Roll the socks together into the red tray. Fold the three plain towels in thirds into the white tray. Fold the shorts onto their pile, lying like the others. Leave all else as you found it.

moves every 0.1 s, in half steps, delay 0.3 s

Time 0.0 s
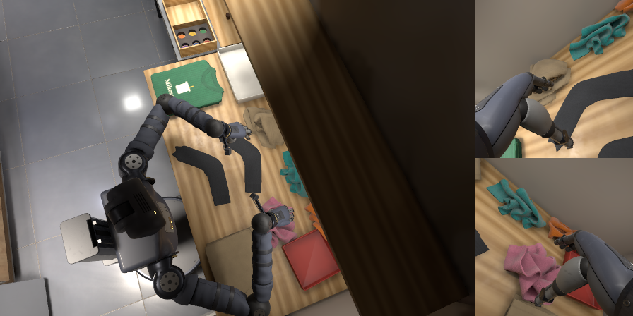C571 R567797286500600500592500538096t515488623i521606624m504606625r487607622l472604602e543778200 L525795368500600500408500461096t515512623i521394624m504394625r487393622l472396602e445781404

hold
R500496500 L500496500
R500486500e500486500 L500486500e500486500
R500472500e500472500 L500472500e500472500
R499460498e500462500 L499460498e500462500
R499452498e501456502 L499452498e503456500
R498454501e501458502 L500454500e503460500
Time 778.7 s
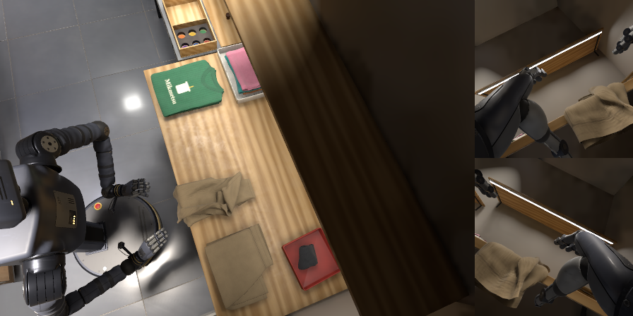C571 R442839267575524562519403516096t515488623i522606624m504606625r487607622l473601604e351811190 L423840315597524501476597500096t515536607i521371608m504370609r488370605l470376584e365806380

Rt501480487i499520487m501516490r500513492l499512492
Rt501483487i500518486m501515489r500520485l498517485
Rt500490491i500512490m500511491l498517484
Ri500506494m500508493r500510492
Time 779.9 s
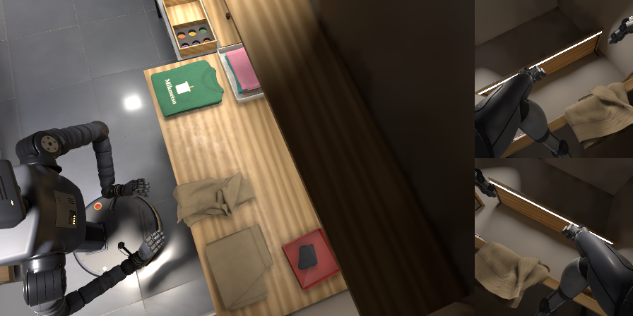C571 R442839267574524562519403516096t515464606i521630607m504630608r487631605l470623586e351812190 L423840315597524501476597500096t515536606i521370607m504370608r488369604l469375583e364806380

R499498498e491518492 Le501516513
Re492520491 Le501518513
R500498500e491524489 Le500520516
Re491526489 L500498500e500522516
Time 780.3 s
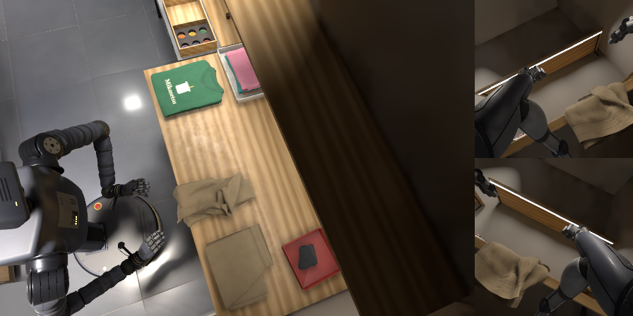C571 R442840267574525562519403516096t515464606i521630607m504630608r487631605l470623586e350814189 L423839315597524501476597500096t515536606i521370607m504370608r488369604l469375583e364808382

Re491530489 Le500524516
Re491532489 Le500526516
Re489532491 Le500528516
Re491532492 Le500528516
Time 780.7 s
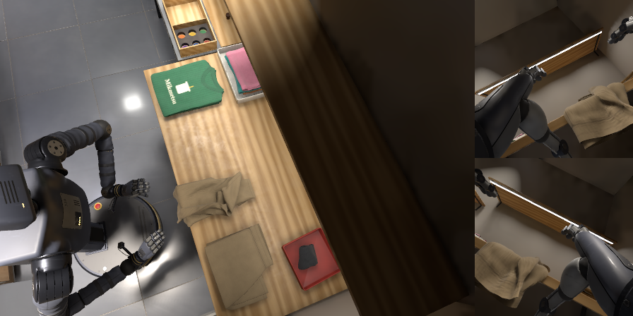C571 R442839267574525562519403516096t515464606i521630607m504630608r487631605l470623586e348819187 L423839315597524501476597500096t515536606i521370607m504370608r488369604l469375583e364813385

Re492532491 Le500528516
Re493534492 Le502528514
Re493534492 Le501528513
Re493534492 Le501528513
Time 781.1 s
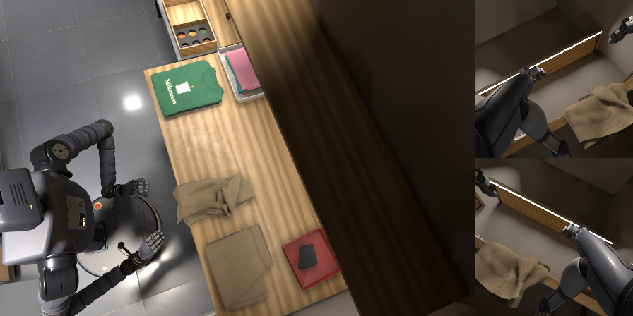C571 R442839267574525562519403516096t515464606i521630607m504630608r487631605l470623586e346826185 L423839315597524501476597500096t515536606i521370607m504370608r488369604l469375583e364819388

Re495534494 Le501530513
Re493536495 Le501530510
R500500500e495536497 Le501530510
Re496536495 Le501530510
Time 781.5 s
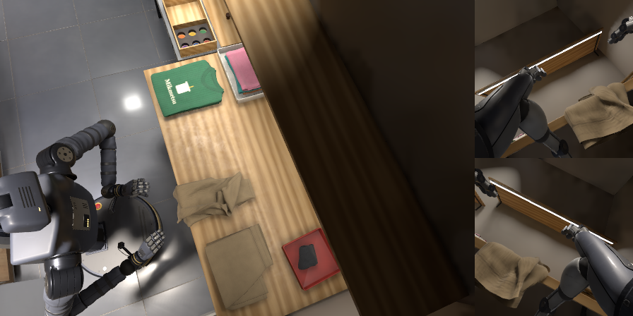C571 R442839267574525562519403516096t515464606i521630607m504630608r487631605l470623586e345833183 L423839315597525501475597500096t515536606i521370607m504370608r488369604l469375583e364825391

Re496536495 Le502530509
Re497538497 L500500500e502530509
Re497538497 Le502530509
Re499534498 Le502528506
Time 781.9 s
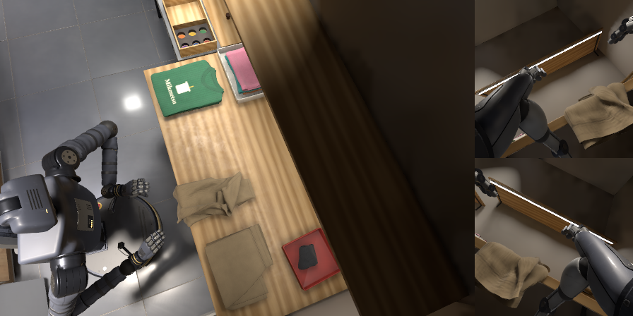C571 R442839267574525562519403516096t515464606i521630607m504630608r487631605l470623586e343841182 L423839315597525501475597500096t515536606i521370607m504370608r488369604l469375583e364831393

Re499526498 Le502522506
R500502500e500520500 Le503516503
Re500516500 L500502500e501512502
Le501510502
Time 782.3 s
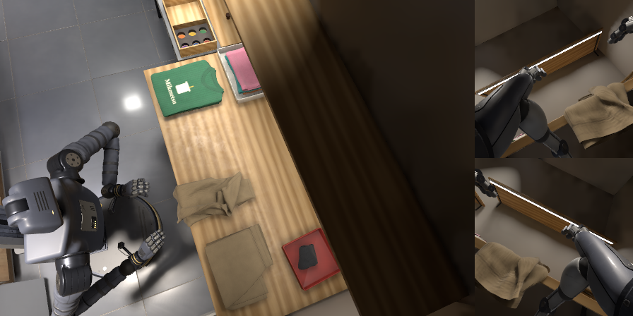C571 R442839267574525562519403516096t515464606i521630607m504630608r487631605l470623586e343849181 L423839315597525501475597500096t515536606i521370607m504370608r488369604l469375583e364838394

hold
hold
hold
hold
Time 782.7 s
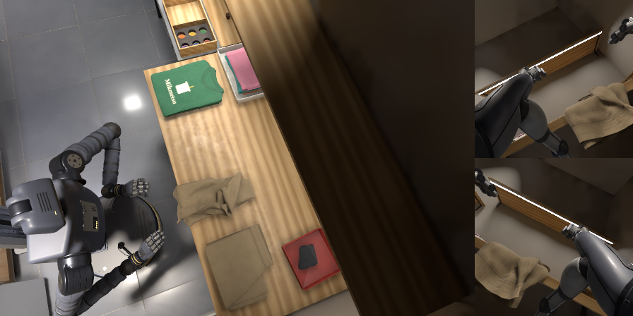C571 R442839267574525562519403516096t515464606i521630607m504630608r487631605l470623586e343852181 L423839315597524501476597500096t515536606i521370607m504370608r488369604l469375583e365841395

R498508504502500496500t500500501i500499501m500499501r500499500 L502508496502502496500t500499501i500501501m500501501r500501501l500500501
R497514508503498492500t500501501m499500500r500498502l500501499 L502514493502502490500i500500501m501500500r500502502l501502502
R495522515506498489500t500505504i500497502m500498501 L505520488502500485500t500495504i500503502m500502501r500502502
R494530521510500484500t500503503i500497503m500497503r500497503l500500501 L508526485503500482500t500497503i500503503m500503503r500503503l501501502
R495534525511500479500t500505503i500497502m500498501 L511530485503502479500t500496503i500504502m500502501l500501502
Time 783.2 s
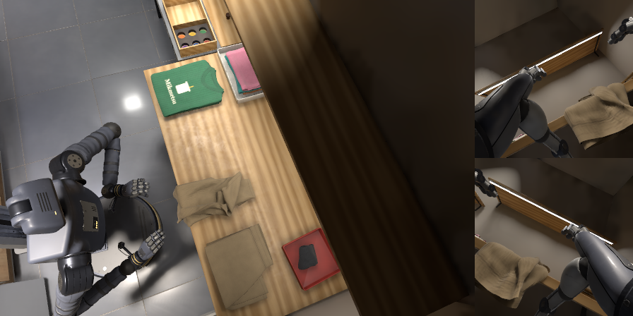C571 R442839267575524562518403516096t515464606i521630607m504630608r487631605l470623586e343853182 L423840315597524501476597500096t515536606i521370607m504370608r488369604l469375583e365841395

R495536528511500479500t500513508i500493504m500496502r500497502l501498502 L514532485504502478500t500488508i500508505m500504502r500503503l501502503
R498534528513498478500t500501501i500499500m500499500 L517532486505502475500t500499502i500501501m500501501
R501532526511498477500t500505503i500496502m500498501r500497502l501498502 L516530488505502475500t500495503i500503502m500502502r500503502l501502503
R504530523511498477500t500493497i500501501m500499503l500499501 L519526491505500475500t500506497i500499501m500501502
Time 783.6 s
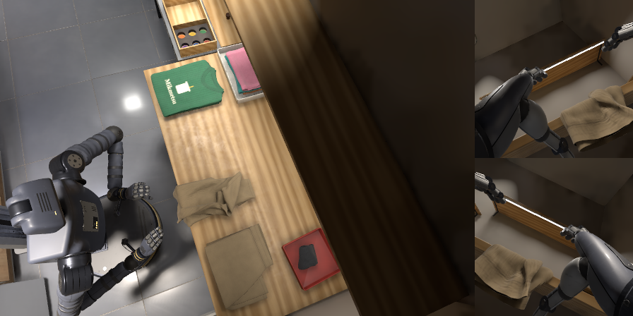C571 R441845272576510564506401509096t515468610i521626610m504628610r487628608l470622587e345857186 L424845312600510500490599503096t515532610i521374610m504372610r488372608l470377586e367845391

R504526523513498478500t500498499i500502499m500501500r500497502l501498502 L519522494505500475500t500501499i501500500m499500500r500503502l501502502
R507522520511500479500t500509505i500496502m500497501 L519520497506502476500t500490505i500506503m500503501l500501501
R512518516511500479500t500503501i501500500m500499500r500498502l501498502 L520518499504502478500t500497502i500501501m500500501l500501501
R516514512510498481500t500506504i500496503m500497502r500499501l500499501 L521512503503500479500t500494504i500505503m500503502
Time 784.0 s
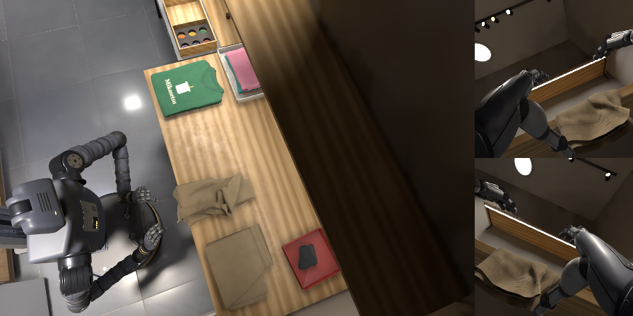C571 R441851277576491564489401499096t515473614i521622612m504625612r487624610l471620589e352863194 L428850309600491500509599506096t515527614i521377613m504375612r488376610l471380589e372848385

R519508510508498485500t500494497i500501500m500499502r500499501 L522508507504500483500t500507497i500499501m500501502r500501501l500501501
R529506512503500492500t500498499m500501500l500500501 L529506512502500490500t500501500i500501501m500501501
R537504515500500494500t500512505i500494503m500496501e544512514 L539504514502500496500t500488505i500507503m500504502
R547502517t500502501i500499501m500499501e557510511 L547502517500500497500t500498501i500502501m500501501
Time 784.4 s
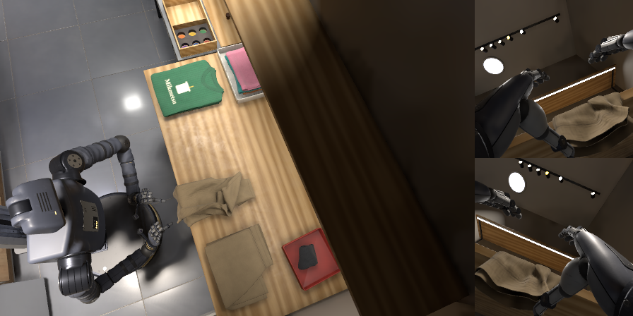C571 R443855281573474563474404490096t515476616i521622613m504624613r487622612l471618591e360868202 L432853309596473498527596509096t515523616i521380615m504376613r488377612l471381591e376850381

R554502519500500497500t500511505i500494504m500495503l500499501e559508515 L552502521500500497500t500494502i500504502m500503501r499501500
R552502521502500496500t500495497i500504498m500502499e561506518 L554502522503500497500t500508496i500495498m500500501
R550502520t500504502i500498501m500499500r500499501e563502514 L551502522503500497500i500497499m500499500r500501501l500501501
R544502517500500497500t500492496i500502500m500500502e553500515 L543502518500498497500t500506497m500500501
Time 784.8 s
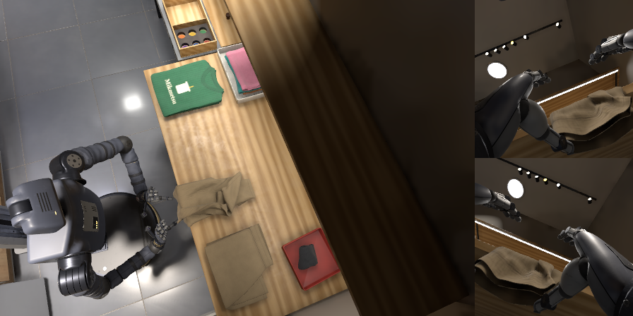C571 R451856284571469563469406489096t515481618i521618615m504621614r487622612l472617592e370870206 L440854312595468497532594511096t515518619i521385617m504379616r488378613l471382591e379849380

R536502514t500501500i500498501m500499501r500497502l500499501e537500518 L535502512500498497500t500501500i500501501m500503502r500502502l501502502
R521498508t500495498i500500501m500499502e518500511 L519498507500500500500t500494503i500503502m500502501
R510490502500500503500t500504502i500497501m500499500r500495503l500496504e502500499 L508490506500500503500t500498501i500504502m500503502r500504502l500502502
R502476499498500507500t500515505i500492503m500496501e489498488 L500476503498500507500t500497502i500504503m500504503r500505503l500505504
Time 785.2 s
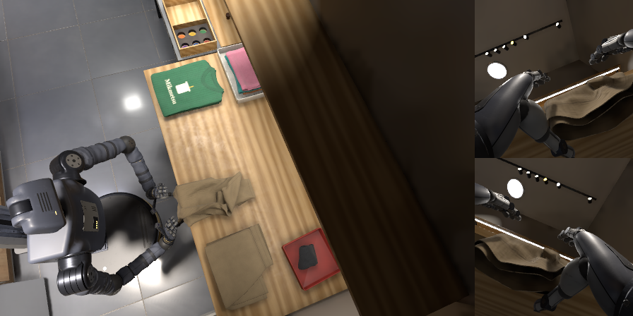C571 R461856288570466563466407487096t515481618i521618616m504621615r487621613l472617593e383871210 L451854317594466497534593512096t515525615i521381616m504379616r488379613l471383592e384848379

R497464497497500508500t500501501i500496503m500495503r500495503l500495504e483498480 L497464500498500507500i500505503m500504503r500505503
R497466497t500497500i500500501m500497503r500496503e486498483 L496466498497500505500t500498501m500505503r500504503l500504503
R497476497498500504500i500501501m500498503e489500488 L497476500498500504500t500497501l500502502
Rt500499500i500497502m500497503r500499501e495500494 Lt500497502
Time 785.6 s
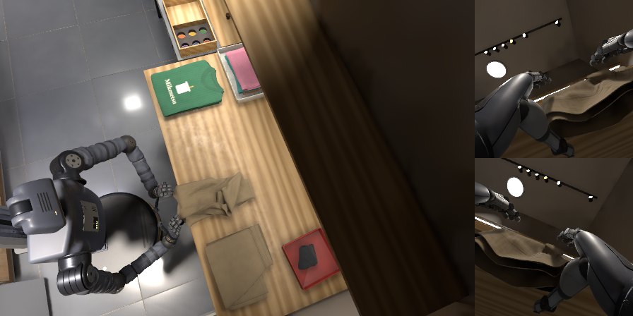C571 R464854289571468563468406488096t515483619i521615617m504619617r487616616l472613596e385871210 L453852318595467497533594512096t515522617i521385619m504383619r488384616l472386595e384846380

R499496498t500503500i500497501m500499500r500498501l500498502 L498496501t500497501i500502501r500505503l500505504
Rt500517504i500490504m500494502r500495502l500495503 L500498500500500500500t500485504i500509503m500504501
Rt500504502i500499501m500498501r500496502l500496503 Lt500494502i500502501m500501501l500503502
Rt500512503i500495502m500496501 Lt500487504i500505502m500503501l500501501
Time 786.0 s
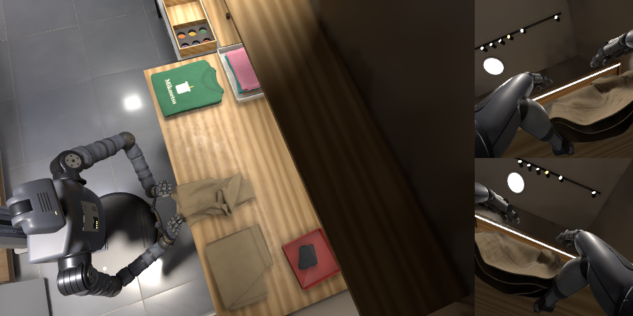C571 R464848289572471563471405489096t515481619i521614619m504615620r488612619l472610598e382871208 L453847318596470498530595510096t515520619i521389621m504387622r488387619l472390598e383844384

Rt500520503i500490502m500494501 Lt500508498i500495498m500498500r500496497l500496497
Rt500491497i500503499m500501500r500504498l500504497 Lt500510497
Rt500481495l500504497 Lt500513495i500495498
Rt500476493 Lt500508497l499496497
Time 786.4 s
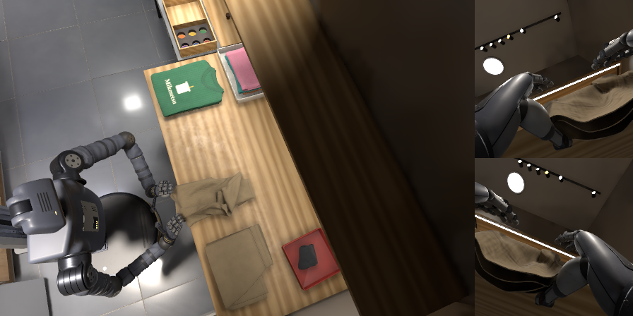C571 R464848289572471563471405489096t515490623i521608622m504611622r488608621l472605602e382871207 L453847318596471498529595510096t515510622i521393623m504390623r488392621l472394601e383844384

Rt500492497l499504497 Lt500501500
Rt500501500 Lt500497501
hold
Rt500503501l499504497
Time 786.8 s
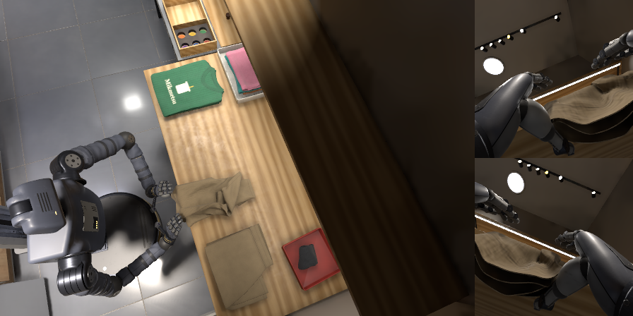C571 R464848289572471563471405489096t515481620i521610621m504611622r488612619l473607601e382871208 L453847318596470498530595510096t515521619i521389621m504388622r488388618l472393600e383844384

hold
R499496498t500504501i500498501r500494503l500496502 L499498498498500501500t500497501i500501500m500501500r500506503l500504503
R496490498498500504500t500515504i500492503m500496501l500496503 L496492495498500504500t500484504i500508502m500505501
R492486497498502507500t500503502i500496502m500496502r500497502l500499501 L495488494498500507500t500496502i500503502m500504502r500503502l500502501
R490484495498502507500t500500501m500497502l499502499 L495486494498500507500t500500501i500500501m500503502
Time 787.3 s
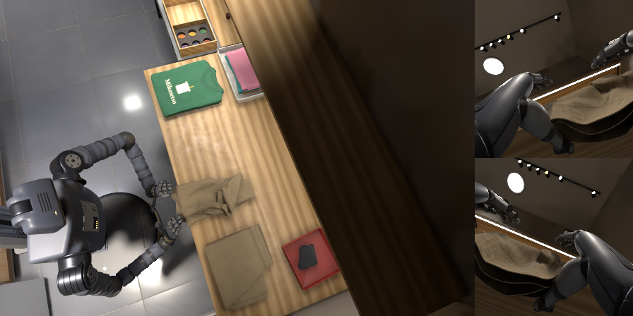C571 R464848289572471563471405489096t515482620i521611621m504612622r488612619l472608600e382871208 L453847318596471498529595510096t515518620i521389621m504388622r488388618l472392600e383844384

R492486497498500507500t500497500i500499501m500497502r500499500l499500500 L495486494498500507500t500504500i500499501m500503502r500501501l499500500
R493486495498500507500t500501501r500498500 L495488494498500507500t500500501i500503502l499499499
R493484495498500507500t500509502i500495501r500495500l500497502 L496488495498500507500t500497501i500505502m500504500r500504500l499500500
R492486497497500505500t500502501i500498501m500498501r500497500l500499501 L495486494498500504500t500496502i500505502m500503500l500499500
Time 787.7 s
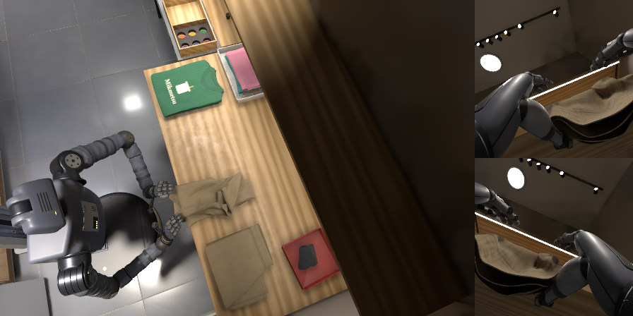C571 R462846288574475563475404491096t516487622i521607624m504608624r488608621l472605602e379870206 L452844317597475498525596509096t515513622i521392623m504392624r488392621l473398603e383843385

R492486497497500505500t499503501i500497501m500495500r500496500l500498501 L493486495498500504500t500496501i500503501m500504500r500504500l499500500
R492488497498500507500t499501500m500495500l500498501 L492490497498500507500t500494502i500503501m500501501r500504500l500501501
R490490495498500507500t499505501i500496501m500495500r500496500l500497502 L490490495498500507500t500483503i500508502m500504500r500506500l500504502
R490490495500500506500t500504500i500499499m500497500 L490490495497500505500t500495500i500503500r500503500l500498499
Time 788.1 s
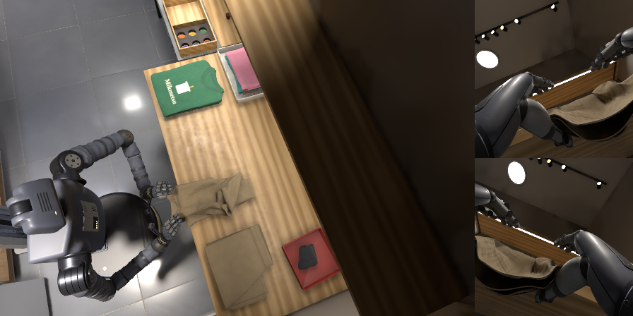C571 R461843287575480564480402493096t516491624i521603625m504605625r488603622l472602603e376870203 L451842315598479499521598507096t515511623i521396625m504397625r488397621l472399604e382843386

R490490495500500506500t500505500m500495500r500496500l500498501 L492490497497500505500t499498499i500503499m500504499r500503500l500502501
R490490495498500507500 L490490498498500507500i500501499m500504500
R489490496497500505500t500501500i501501499m500499500r500497500l500498501 L489490496498500507500t500498500i500503500m500505501r500504500l500504502
R489492496497500505500t500512501m500497500r500497500l500498501 L490492495498500507500t500490501i500504501r500506500l501505502
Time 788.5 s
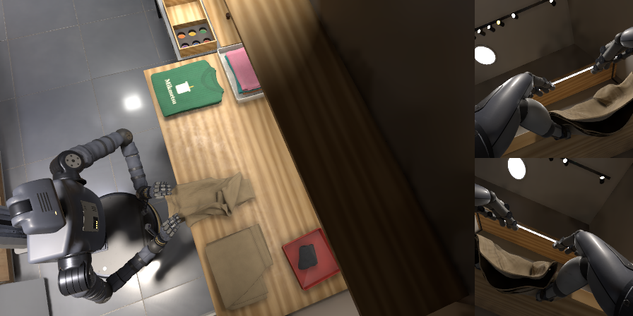C571 R459841286575485564485401494087t515495624i520596627m504599625r488599622l472598605e373869201 L449840315599484499516599505084t516501625i521403626m504401625r488402622l472401605e380842387

R492492497498500507500t500504500i501507498m500496500r500497500l500498501 L492492497498500507500t501478501i500510501m500505500
R492494497498500507500t500503500i500500498m500495500r500496500l500497501 L492494497497500505500t500498500i500503500r500502500l500502501
R492494497498500504500t499501499m500495500r500495500l500496502 L492494497498500504500t500502499i500501499m500504499r500503500l500502501
R492496497498500504500i500496498 L492494497498500504500t499505499i500497499m500501500l500503501
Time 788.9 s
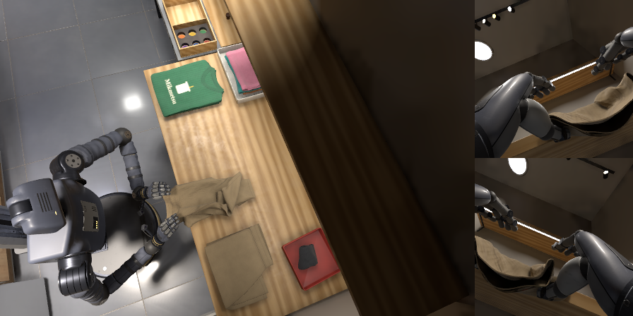C571 R457839286576490564490401496076t515502625i521592628m504595625r488595621l472596607e369869199 L447838314599490499510599504075t515497625i521406626m504406626r488407621l472406607e379842388

R490494495498500504500t500505500i500494499m500496500r500496500l500496501 L492496497500500506500t500488499i500503500m500503500r500504500l500504501
R490494495498500507500t500511500i500498500m500496500r500496500l500496501 L492496497498500507500t500498500i500503500m500503500l500502501
R492494497498500507500t500504500i500498500l500496501 L492496497497500505500t500499500i500504500m500505500r500504500l500503500
R492496497498500504500t500503500i500498500m500499500r500495500l500496500 L492494497498500504500i500504500
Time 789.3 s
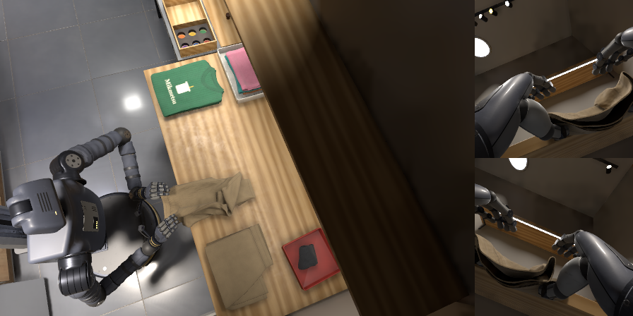C571 R455838285576494564494400498071t515504624i521591626m504589625r488590621l472592608e366868198 L446837313600493500507600502070t515494624i521409625m504410625r488411621l473409609e378842389

R493496498500500503500t501516499i500489500m500495500r500495500l500495500 L493496498498500504500t500494500i500502500m500501500r500504500l500504500
Rt500499500i500498500m500498500r500499500l500501500 L497498500t501483499i500506500m500502500
Ri500499500l500502500 Lt500496500i500502500r500504500l500503500
Lt499506500i501500500m500501500r500499500l500498500
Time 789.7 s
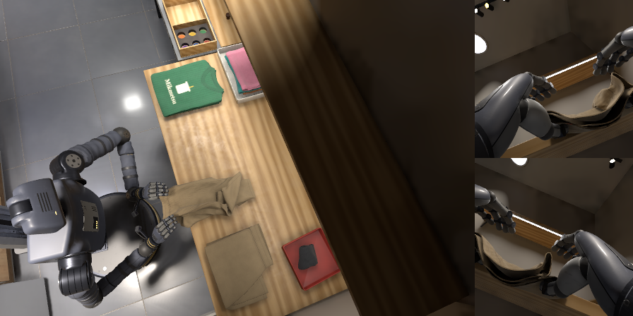C571 R453837284576498564498400499061t515510624i521587626m504586625r488584621l473586609e363867197 L444836312600498500502600501061t515491625i521414626m504415625r488415621l473413609e377842389

Lt499512500i500498500
Lt500510500
hold
Lt500502500
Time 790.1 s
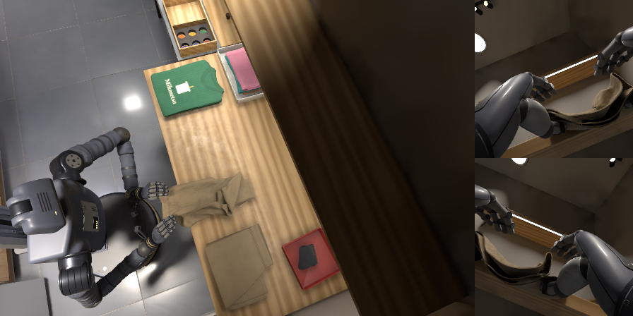C571 R453837284576498564498400499060t515509624i521584626m504584625r488584621l473587609e362867197 L444836312600498500502600500056t515488625i521416626m504416625r488417621l472414609e377842389

Lt500497500
Lt500496500
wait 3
R493500501490500495500 L495500497t500497500i500502500m500502500r500502500l500502500
R490500504484500490500 L490500495t500492500i500504500r500505500l500506500
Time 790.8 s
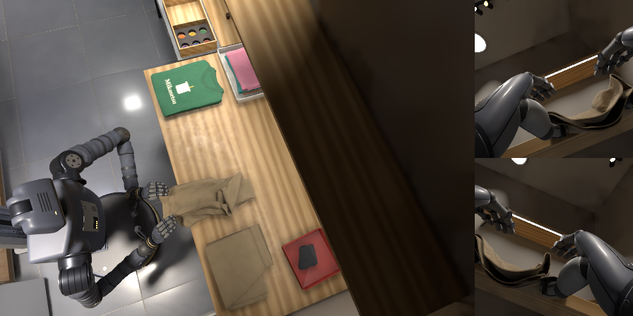C571 R453837284576498564498400499060t515509624i521584626m504584625r488584621l473587609e362867197 L444836312600498500502600500061t515492625i521416626m504416625r488416621l472413609e377842389

R487500503481500487500 L488500495500500503500t500497500i500502500m500503500r500503500l500503500
R488500505483500486500 L488500495t500492500i500504500m500503500r500505500l500505500
R487500506483500486500 L488502495t501479497i500511499m500507499r500505500l500505500
R487500506481500487500 L489500494498500501500t500496500i500505500m500505500r500503500l500503500
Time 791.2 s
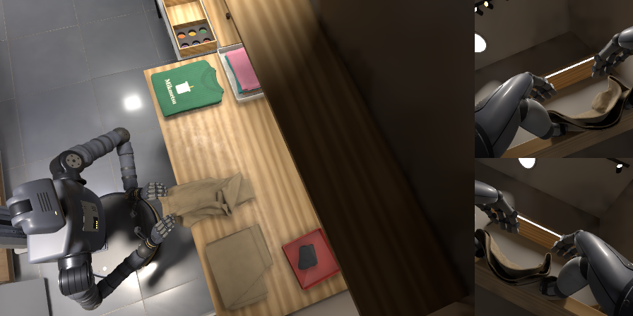C571 R452837285576499564493400506060t515509624i521584626m504584625r488584621l473587609e363866195 L442836312600498500502600500054t515488625i521418626m504418625r488419621l473417609e376843389

R487500503481500487500 L489500494t500494499i500505500m500504500r500506500l500506500
R487500503481500487500 L488500495t499506501i500500501m500502501r500502500l500502500
R487498503481500487500 L488500495500500503500t500504500i501500500
R488498505483498486500 L489500494t500501501i500502500m500504500r500502500l500502500
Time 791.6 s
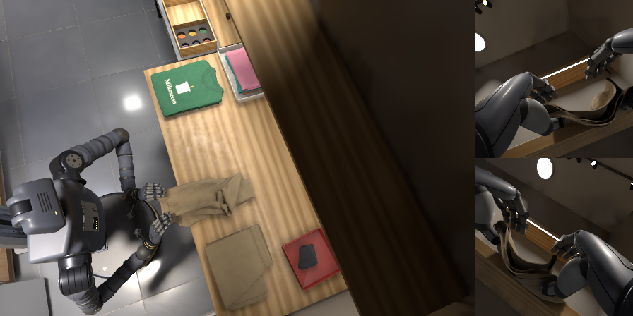C571 R449837286577500564483403520060t515509624i521584626m504584625r488584621l473587609e365865190 L440836311600500500500600500037t515477624i521426625m504424625r488423622l472421609e375844388

R491502505484498488500 L493502495t501493499i500505499m500502499r500506500l500506500
R493502504485500489500 L496504498t500497500i500504500m500504500r500503500l500503500
R494502502488500489500 L498506501t500494499i500504500m500502500r500506500l500505500
R494502502488500489500t500501500 L500504500t501484496i500509498m500505499l500504500
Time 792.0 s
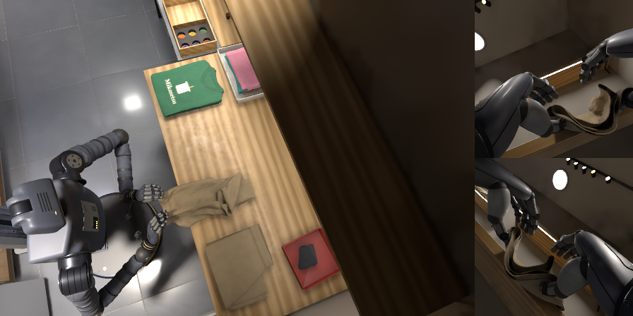C571 R447837286576501564475408532060t515509624i521584626m504584625r488584621l473587609e367863185 L438837310600501500499600499040t515481624i521426626m504426626r488426622l472424609e374845388

R496502501486500491500 L500504500t500497500i500504500m500505500l500503500
R496502501486500491500 L500504500t500500501i500504500r500504500l500504500
R494502502488498489500 L500506500t499503502i500501501m500504501
R493504504488498489500 L500506500t500499501i500504500m500505500r500505500l500505500
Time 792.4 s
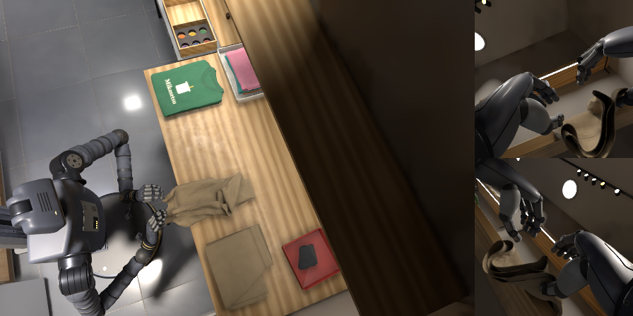C571 R445838287577501564468414540060t515509624i521584626m504584625r488584621l473587609e370861182 L437838309600501500499600499025t515472623i521434625m504430625r488433622l472431609e374845388

R494504502488500489500 L499504498t500497500m500505500
R495502504488500489500t500501500i500501500l500499500 L497504500t500496500i500505500m500506500r500505500l500505500
R495502504486500491500i500499500 L498504501t500496500m500505500
R496502501486500491500 L500506500t500496500i500505500m500505500r500505500l500505500
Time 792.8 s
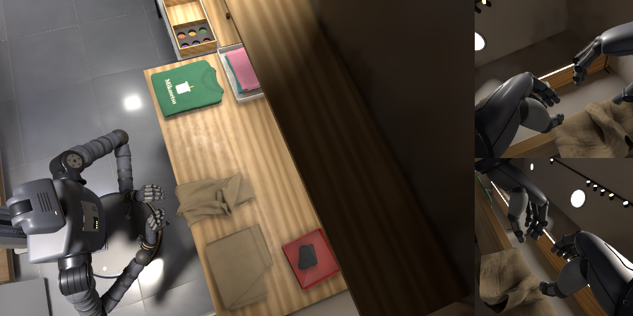C571 R444838288576501565460422549059t515509624i521584626m504584625r488584621l473587609e373859179 L437839309600501500499600500017t515470624i521438625m504437625r488438622l472436609e374846387

R494502502488500489500 Lt500496500i500505500m500506500r500505500l500505500
R494502502488500489500 L500504500t500496500i500505500m500505500r500505500l500506500e506496500
Lt500496500i500505500m500505500r500505500l501505500
Lt500496500
